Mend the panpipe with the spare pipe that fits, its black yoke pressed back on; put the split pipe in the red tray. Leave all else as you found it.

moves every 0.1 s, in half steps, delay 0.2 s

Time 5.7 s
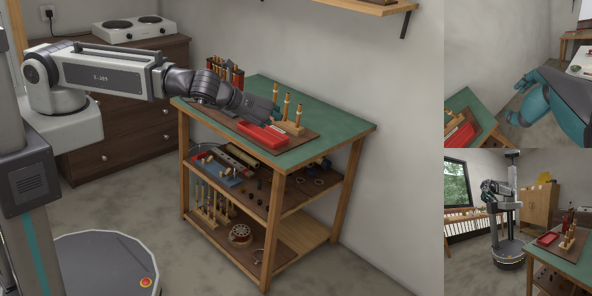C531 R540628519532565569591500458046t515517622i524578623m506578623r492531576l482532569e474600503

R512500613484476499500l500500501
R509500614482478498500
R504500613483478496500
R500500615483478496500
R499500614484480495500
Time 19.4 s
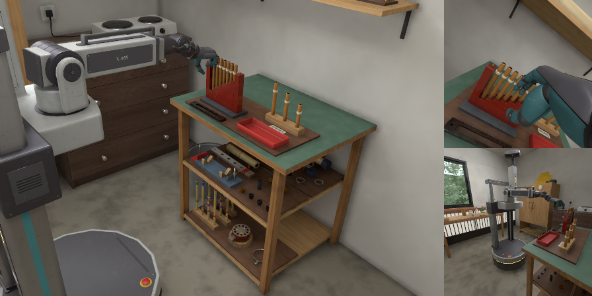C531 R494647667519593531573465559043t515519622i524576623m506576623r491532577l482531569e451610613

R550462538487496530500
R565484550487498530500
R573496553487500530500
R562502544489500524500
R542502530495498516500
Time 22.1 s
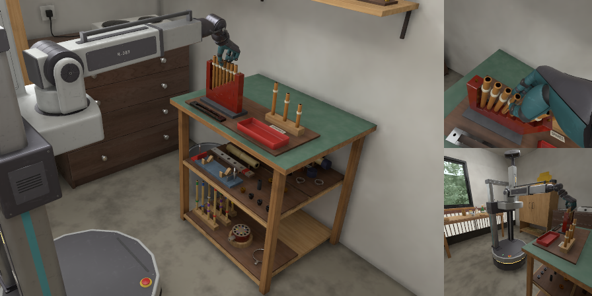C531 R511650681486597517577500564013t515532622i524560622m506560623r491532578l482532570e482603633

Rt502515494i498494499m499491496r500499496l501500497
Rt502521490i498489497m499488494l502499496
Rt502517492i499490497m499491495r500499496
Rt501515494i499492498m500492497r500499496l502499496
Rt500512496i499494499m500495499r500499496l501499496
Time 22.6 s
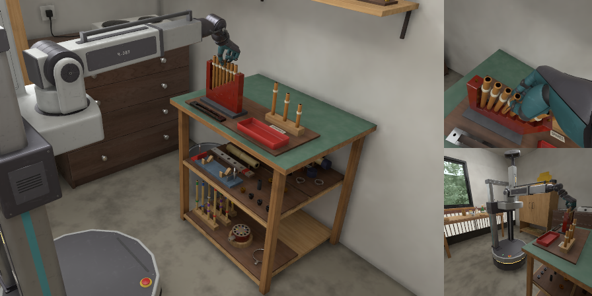C531 R511650681486597517577500564007t516536621i524559622m506557622r492531575l483531567e482603633

Rt500510496m500496499r500499496l501499496
Rt500508497i499496499m500497499r500499496l501500496
Rt500507498i499497499m500498499r500499496l502499505
Rl502499506
hold
Rl501500506
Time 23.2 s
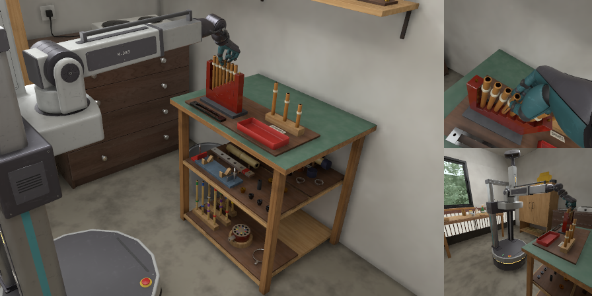C531 R511650681486597517577500564008t515535622i524559622m506557622r492529571l484529563e482603633

Rl502501506
Rl502501506
hold
hold
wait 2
R501486498
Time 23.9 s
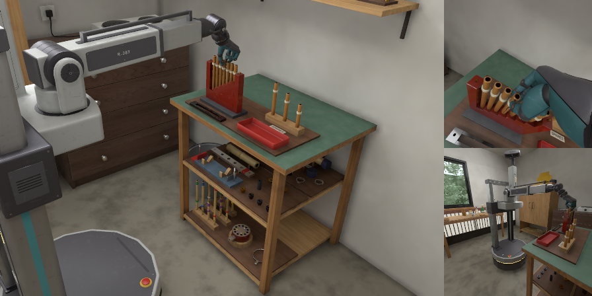C531 R511650681486597517577500564008t515535622i523559622m506557622r492529569l483528570e482603633

R501470498
R502456501
R502450501
R502456501
R503464499
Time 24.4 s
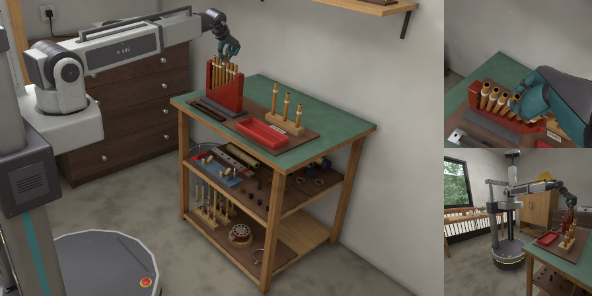C531 R511642681486598517577500564008t515535622i523559622m506557622r492529568l483528571e482597633

R501480498
hold
hold
hold
R487500484
R470498466
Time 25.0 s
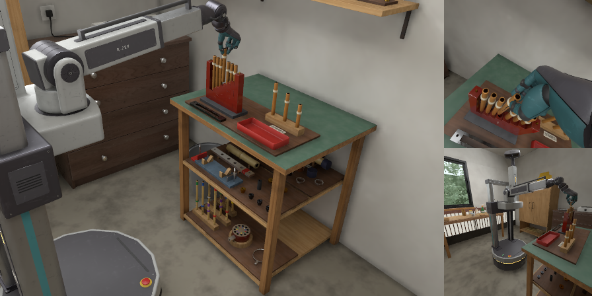C531 R511637681486597517577500564008t515535622i523559622m506557622r492529568l483528571e482592633

R462500446497500498500
R468504433493500496500
R496514426487500491500
R526522424479500484500
R547530421474500481500
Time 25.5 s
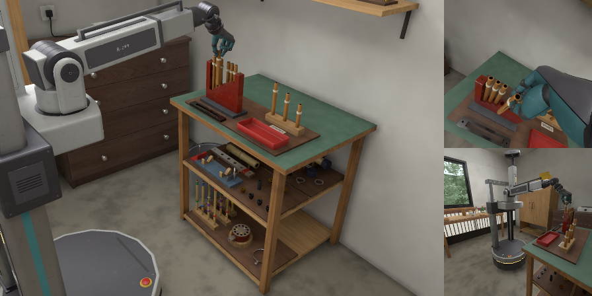C531 R504638668489598515577499564008t515535622i523559622m506557622r492529568l483528571e473593621

R558532419471500478500
R563536419469500477500
R563540422469502477500
R561542430469500475500
R560544439467500473500
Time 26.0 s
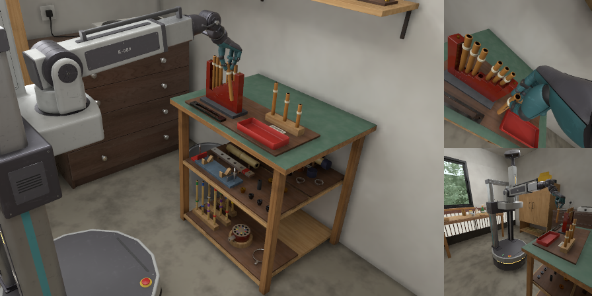C531 R518646646507599491577500563008t515535622i523559622m506557622r492529568l483528571e477599613

R557548449469500475500
R555552457469500475500
R553554463469500475500
R551554467469500475500
R549554470469500475500
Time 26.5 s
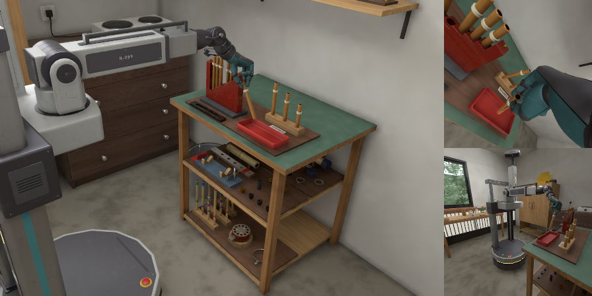C531 R533658631528589465577500563008t515535622i523559622m506557622r492529568l483528571e481613613

R548552472471500476500
R539540478476500482500
R527528484484498487500
R514514493493498493500
R506506499497500498500
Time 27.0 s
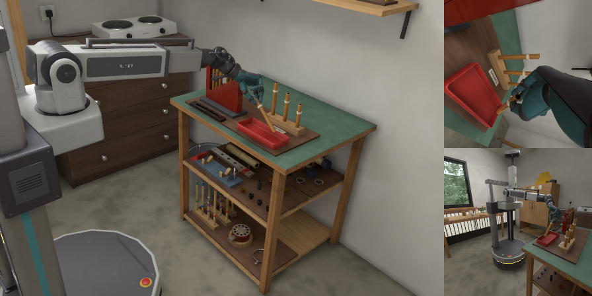C531 R545669623544572446578500563008t515535622i523559622m506557622r492529568l483528571e484628615

R502502501498500499500
hold
hold
R504520501500504500500
R506542502500506500500
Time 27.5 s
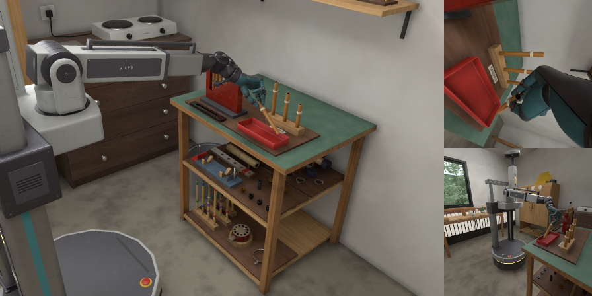C531 R546671622546569444577500564008t515535622i523559622m506557622r492529568l483528571e484629615

R503562507500506500500
R497570512500506500500
R492566516
R489558517
R488550514
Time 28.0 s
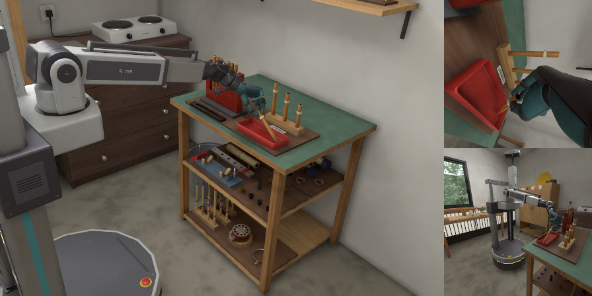C531 R546684624543569442580500560008t515535622i523559622m506557622r492529568l483528571e485642619

R491546511
R494540508
R497534505
R499520502l501500501
hold
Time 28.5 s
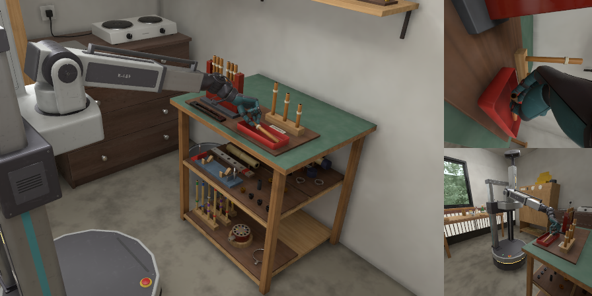C531 R544696627543569442580500560009t514535622i523560622m506556622r492529568l483528571e484652621

R500502500
hold
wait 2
R502498501t501504499i500498500m500499500l501500500
Rt500501500i501500500m500501500l500500499
R501498498t500499500i500501500l501500500
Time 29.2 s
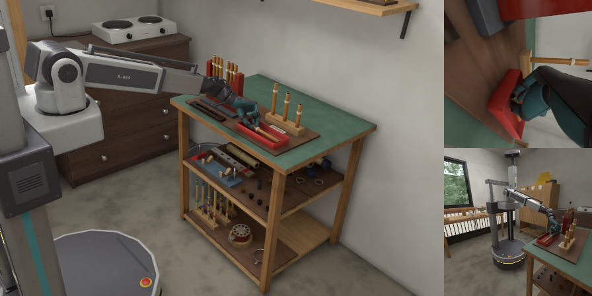C531 R543698627543569442580500560009t514534622i524560622m506556622r492529568l482528572e483652622

Rm500501500l501500500
Rt500499500i499501500m500501500l500500501
R502496501t500499500i500501500m500502500
R502478501t500495499i500505500m500506500r500500501l501501500
R502454501502500501500t500492500i500508501m500510501r500500503l501502498
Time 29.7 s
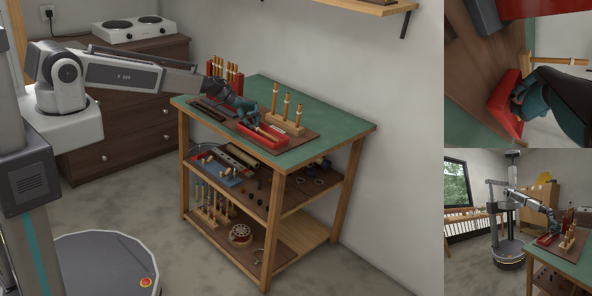C531 R543697627543569442580500560012t514533622i523562623m506558622r492529568l481527572e483652621

R506434499506500502500i500507500m500510501l501502497
R512426496512498503500r500501503l501502498
R522430495522496507500t501499500r500501503l501502499
R530436494528494509500i500501500r499501503
R534438492534494510500r499501503l501502500
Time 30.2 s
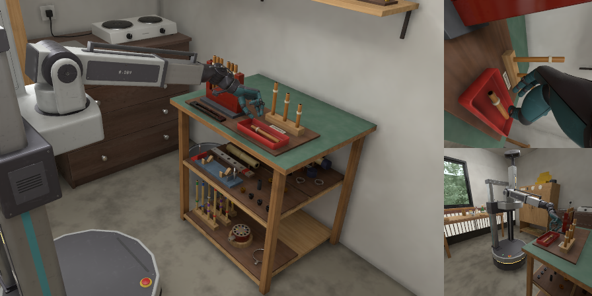C531 R545682627542575449579497561030t514525622i524569623m506569623r492529571l481530570e486637617

R535438490537494510500r499501503
R538436489538492511500r500501503l501501501
R537438491538492511500r500501503l501501501
R540438493536494512500r500501503
R544440498534494513500
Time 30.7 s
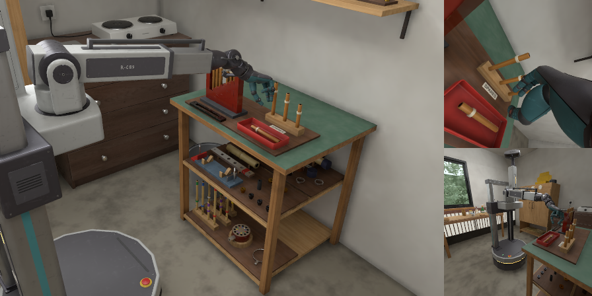C531 R554665626535591479576485563030t515525622i524570623m506570623r492531575l481532571e496620603

R553452511529494522500
R563468525522496529500
R570482539511496534500
R564496545504496534500
R551500536500498526500
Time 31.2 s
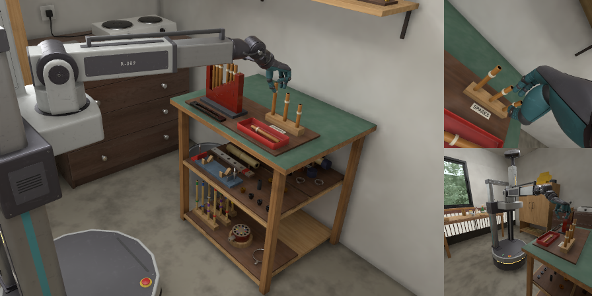C531 R568655631515599500577488563030t515525622i524570623m506570623r492532577l481532571e519608599

R536502526500500519500
R517500514501500510500
R507500504
hold
hold
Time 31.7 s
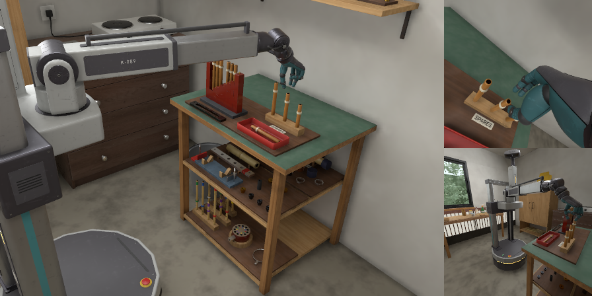C531 R576655637500600500577500563030t515525622i524570623m506570623r492532577l481532571e534606605

R502516501t500499500i500501500m501502500
R503534502
R504546505m500501500
R503548502498500499500
R502542501
R500534500
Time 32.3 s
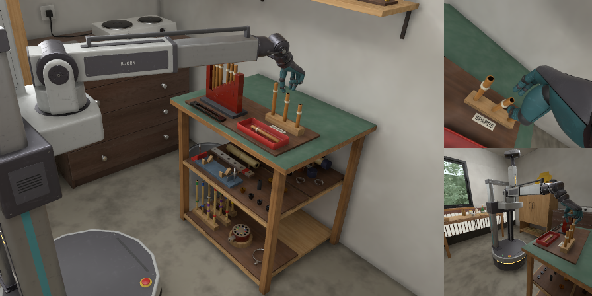C531 R576662637500600500577500563032t515524622i524571623m506571623r492532577l481532571e535613606

R500518500
hold
hold
hold
Rt500503500i500496500m500496500
Rt500507500i500493500m500493500
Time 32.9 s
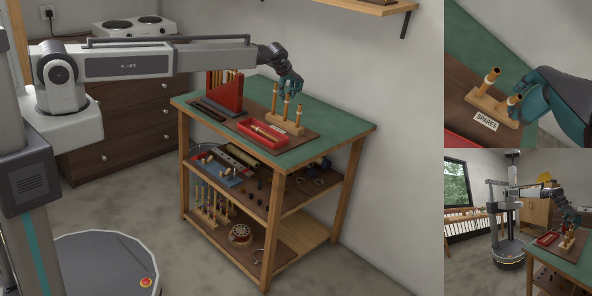C531 R576668637500600500577500563032t515524622i524571623m506571623r492532577l481532571e535617606

Rt500510500i500490499m500490500
Rt500504500i500494500m500495500
Rt500504500i500496500m500495500
Rt500503499i500501500m500498499l501500499
Rt502515495i499494499m500492497r500499498l501500497
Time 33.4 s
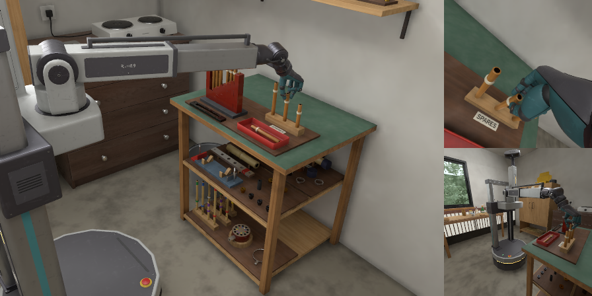C531 R576668637500600500577500563014t515532622i524561623m506561623r492532577l481532571e535617606

Rt500501500i500498500m500499500r500500501l501500500
Rt500503499i499496499m500497499r499500500l501500500
Rt501512495i499493498m500494497r500499496l501500497
Rt502517493i498491498m500492496l502499496
Rr500499496l502499496
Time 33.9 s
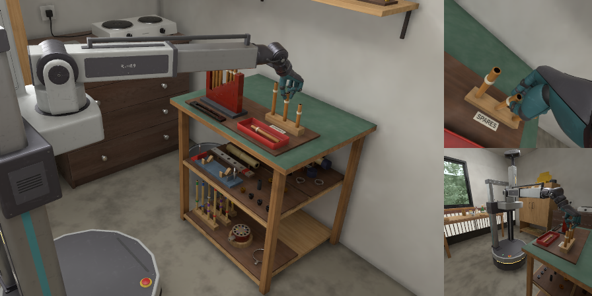C531 R576668637500600500577500563009t515536621i523560622m506558622r491531577l482532569e535617606

Rt501517493i498490497m499492497r500499496l502500496
Rt501515494i499492498m499493497r500499496l501500496
Rt501513495i499493498m499495498r500499496l501499496
Rm500495498l502498503
hold
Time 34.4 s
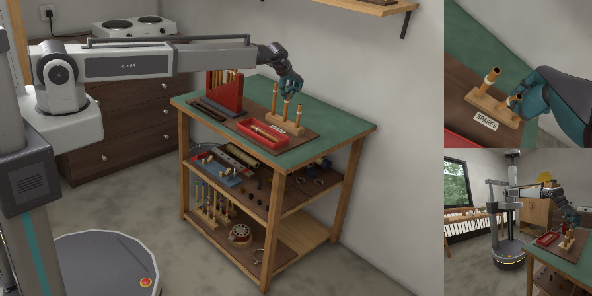C531 R576668637500600500577500563008t515537621i524560622m506558622r492529570l483530562e535617606

Rl502499505
Rl502500506
Rl502500506
Rl502501506
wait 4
R502488501
R502474501
R500462500
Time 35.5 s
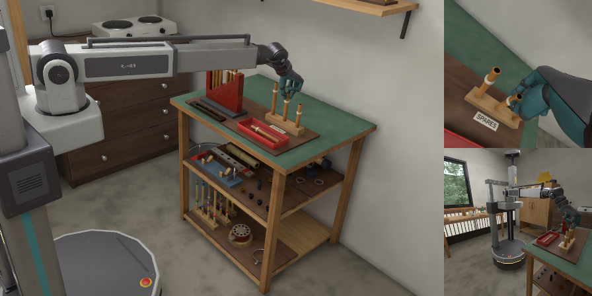C531 R576668637500600500577500563008t515537621i524560622m506558622r492530572l483528569e535616606

R500456500
R500460500
R502468501
R503482499
hold
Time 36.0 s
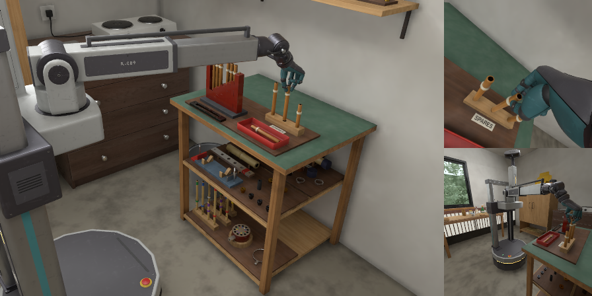C531 R576658637500600500577500563008t515537621i524560622m506558622r492529571l483528570e535608606

hold
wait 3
R499500502
hold
hold
hold
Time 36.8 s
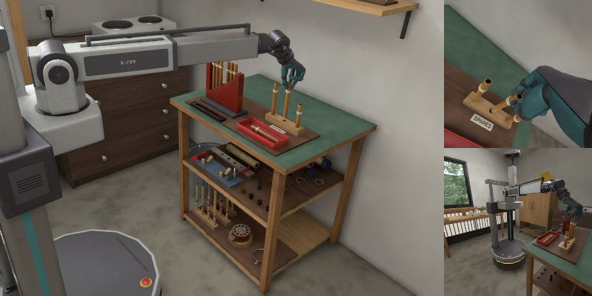C531 R576657637500600500577500563008t515537621i524560622m506558622r492529570l483528570e535607606

R489484491
R476464482502500501500
R462448482
R449442493501500503500
R441454521
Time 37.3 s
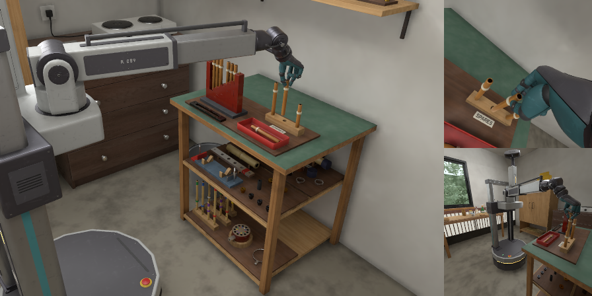C531 R572650635500600500577500563008t515537621i524560622m506558622r492529570l483528570e530602603

R436468549
R434482571
R433486583
R433488587
R433488587
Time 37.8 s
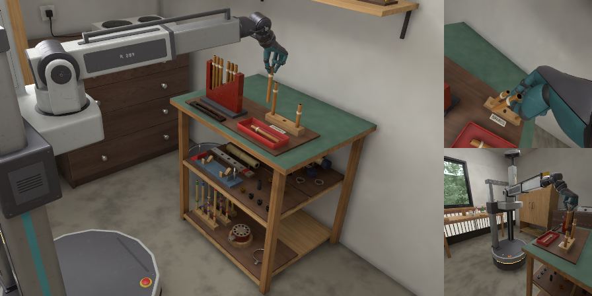C531 R555642648499600500578500563008t515537621i524560622m506558622r492529570l483528570e515594614

R432488585
R432488585
R432488585
R432490585
R431492579
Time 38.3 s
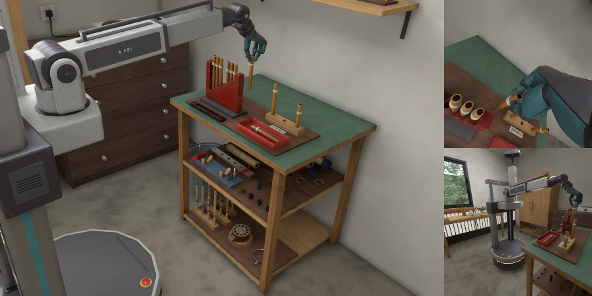C531 R536639670499600500578500563008t515537621i524560622m506558622r492529570l483528570e499592633

R431494567
R443496551
R460498531
R480498516
hold
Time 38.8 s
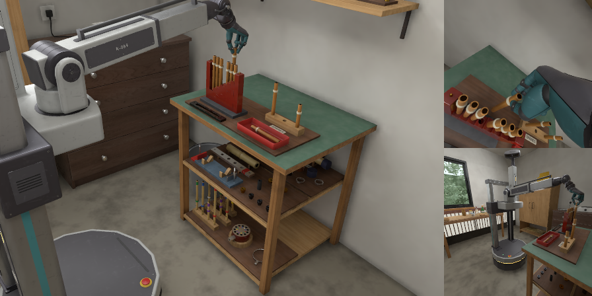C531 R520637686499600501578500563008t515537621i524560622m506558622r492529570l483528570e485591647

R501500498
hold
hold
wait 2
R504500498
hold
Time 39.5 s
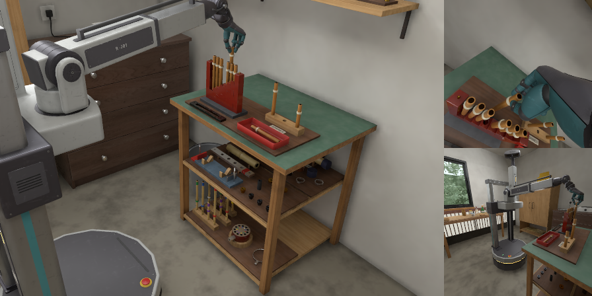C531 R519637687499600501577500563008t515537621i524560622m506558622r492529570l483528570e484591647

hold
hold
R484502487
R471504476
R465504470
R470504473
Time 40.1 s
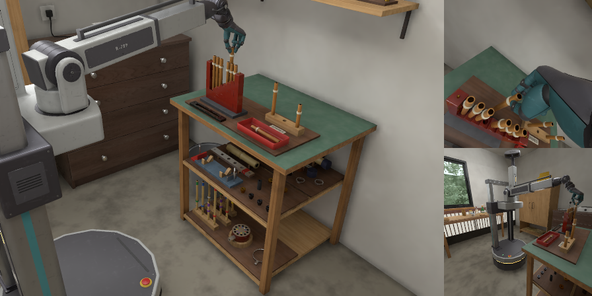C531 R517638685499600501577500563008t515537621i524560622m506558622r492529570l483528570e481591644

R482504483499500502500
R494502494
hold
hold
R503504499
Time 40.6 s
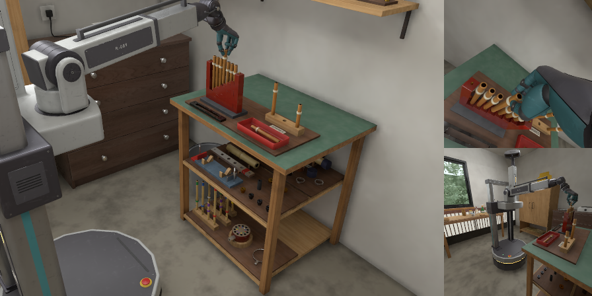C531 R512639681499600500577501563008t515537621i524560622m506558622r492529570l483528570e477592641

R503506499
R503510499
R502510501
R502512501
R501512498
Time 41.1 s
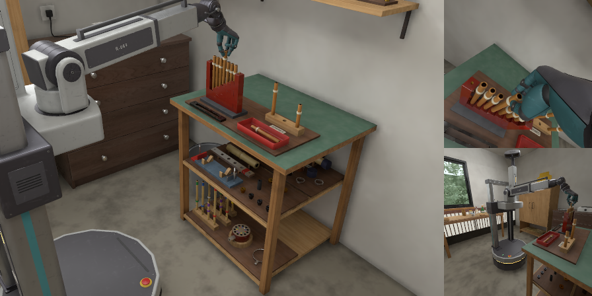C531 R512640681499600500577501563008t515537621i524560622m506558622r492529570l483528570e477593641

hold
hold
hold
R500514500
R500528500
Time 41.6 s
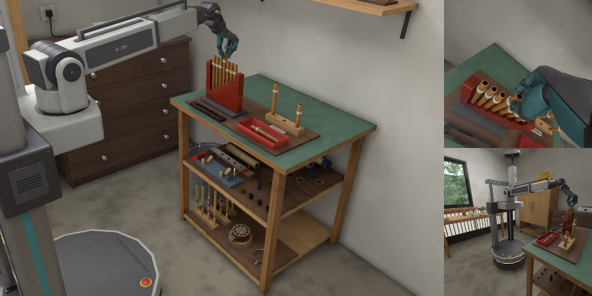C531 R512642681499600500577501563008t515537621i524560622m506558622r492529570l483528570e477594641

R498534499
R498530499
R500524500
R501518498
hold
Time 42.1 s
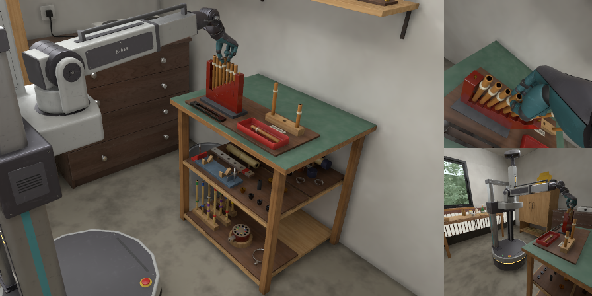C531 R511649681499600500577501563008t515537621i524560622m506558622r492529570l483528570e477601641

hold
hold
Rt501510496i499495498m500496498l501500501
R503498499t500503499i500498500m500499500r500500499l500500501
Rt500499500i500501500m500501500r501500500l499500500
hold
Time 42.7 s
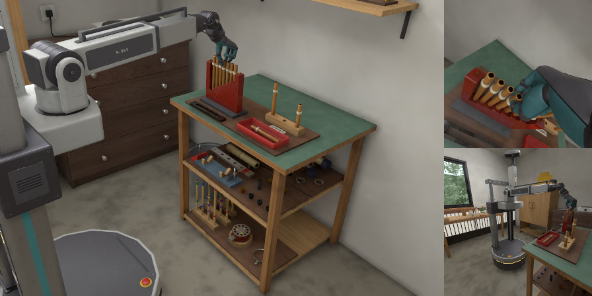C531 R511651681499600500577501563008t516536621i524560622m506558622r492529570l483528571e477602641

Rt500499500m500501500r500500501
R500496500t500499500i500501500m500501500r499500500l501500500
R500480500t500497500i500503500m500503500
R499462497t500493500i500507500m500508500r499501502l501501500
R491458492502500497500t500490500i500509500m500511500r499501503l500502501
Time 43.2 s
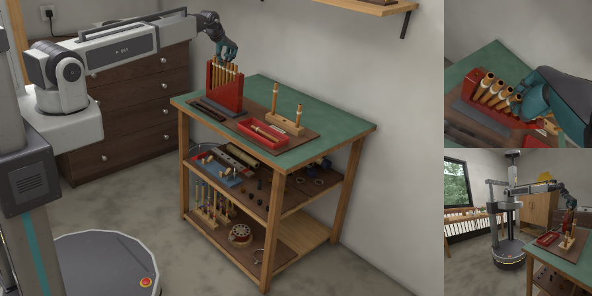C531 R511650681499600500577501563012t515534621i524562623m506560622r493529570l482528571e477600641

R479466481506500492500t500488501i500511500m500512501l501503500
R457480464511500483500t500489501i500510500m500511501r499501503l501503501
R439494450517500478500m500507500r500501503l501502500
R433508446518500476500r500501503
R441518451518500476500l501501500
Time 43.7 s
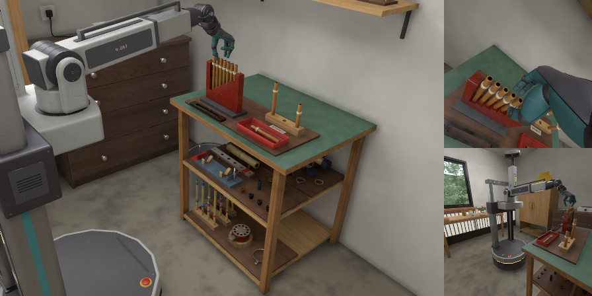C531 R505641676508600506577490563042t515519622i524577623m506576623r491531574l481531572e463598630

R461536465517500478500r500500502l501501500
R477554477516500479500l501501499
R489574491513500484500r500500502
R497586498
R503586499497500505500
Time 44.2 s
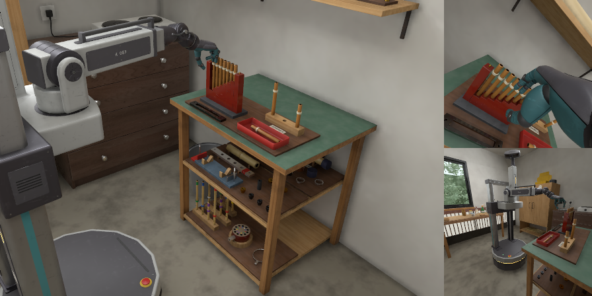C531 R493650667528593522572465560046t515517622i524578623m506578623r492531577l481532571e446614616

R504582501488502514500
R506584502483500522500
R505590503480500527500
R505590503477500528500
R505584503478500526500
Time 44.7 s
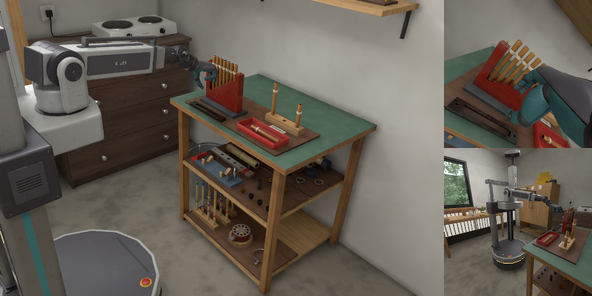C531 R493673667519597515575476562046t515517622i524578623m506578623r492531578l482532570e452628620

R503564502483500522500
R503544499487500516500
R503522499
hold
hold
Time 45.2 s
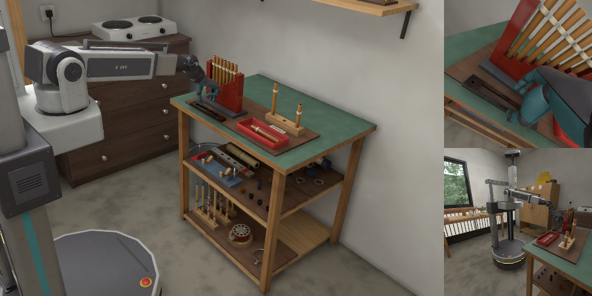C531 R493691667500600500577500563046t515517622i524578623m506578623r492531578l482532570e459636627

hold
R503520499502496501500
R503538499502494501500
R503542499
R503534499
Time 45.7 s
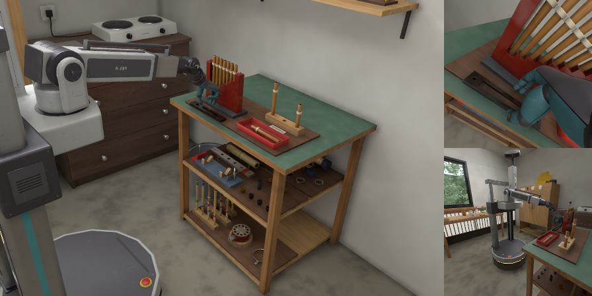C531 R494695667500600500576500565046t515517622i524578623m506578623r492531578l482532570e460639627

R502520501
hold
hold
hold
R501500498t502515500i498492500m498489501
Rm498490501
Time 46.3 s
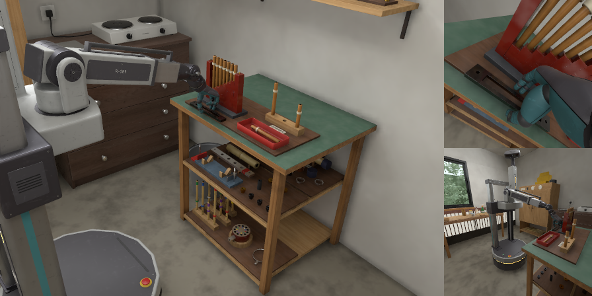C531 R494700667500600500576500565046t515517622i524578623m506578623r492531578l482532570e460643627

Ri498492500m499489500
Rt501510499i499492500m499487499
Rt502516497i499492500m499487498
Rt502522494i499491499m500485496
Rt503526492i499487498m501481493
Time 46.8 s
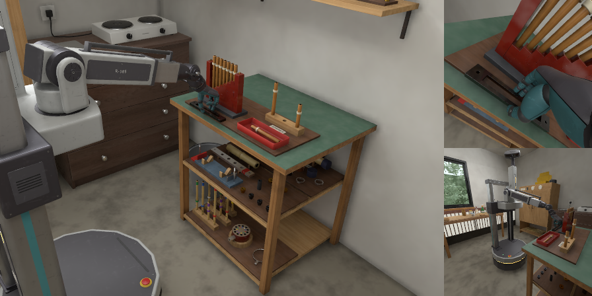C531 R494700667500600500576500565030t516525624i521570624m503569625r492531578l482532570e460643627

Rt503528491i499486498
Rt503529490
hold
hold
R503484499
R503462499
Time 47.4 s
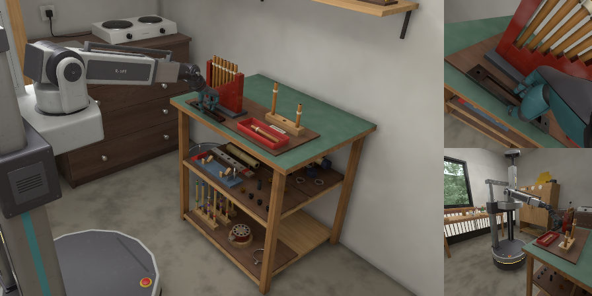C531 R494700667500600500575500566028t516525624i521568623m502568625r492531578l482532570e460643627

R501434498
R500414500
R502400501
R502394501
R503390499500498500500
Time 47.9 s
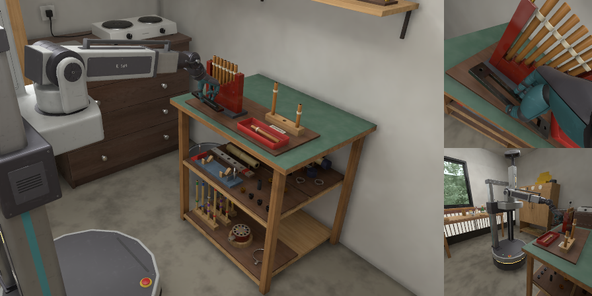C531 R494681667500600500576500565028t519525624i520568623m502566625r492531578l482532570e460627626

R503390499
R503392499
R503392502
R507400504
R515414510
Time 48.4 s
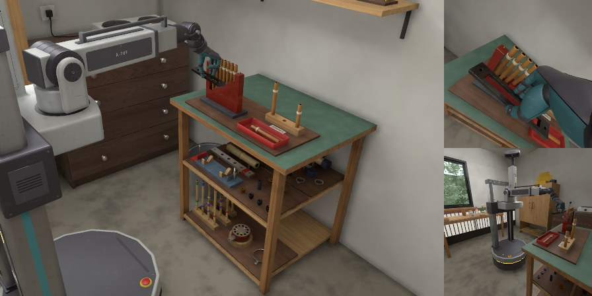C531 R494652667500600500575500566028t519525624i520568623m502566625r492531578l482532570e460603626

R531444525
R548472539
R562494551
R566506553
R557510545
